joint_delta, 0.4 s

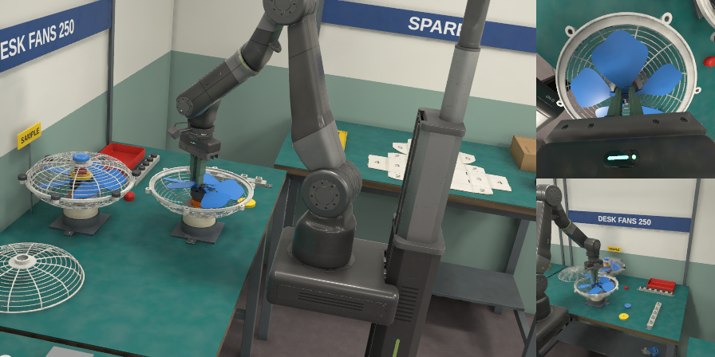R joints 14 28 106 0 46 -72, 418 -157 166, 0 0 -100, 85 -53 0, 11. Torso joints 491. Base. Camera 60 1419 865, 10 -92 -39, -98 -15 12

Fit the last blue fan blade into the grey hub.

R487536514463457578489 B500500500
